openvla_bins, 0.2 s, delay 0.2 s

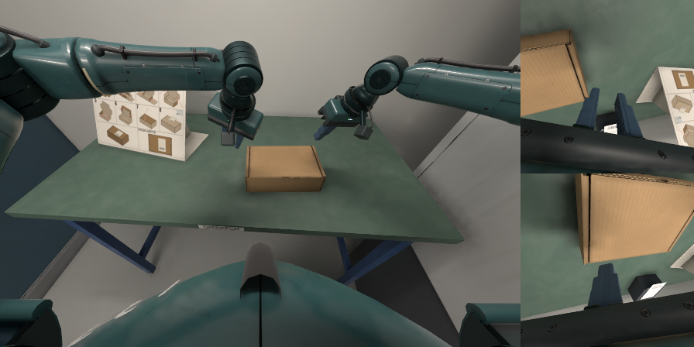R 176 -114 522, -35 38 86, -91 9 -41, 0. L -75 -88 469, -22 37 90, -91 -42 -5, 24. Base. Head 0 46. Camera 446, 0 -70 -72

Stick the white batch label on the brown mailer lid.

129 127 128 129 127 128 0 125 121 144 145 131 149 56 128 128 128 128 128
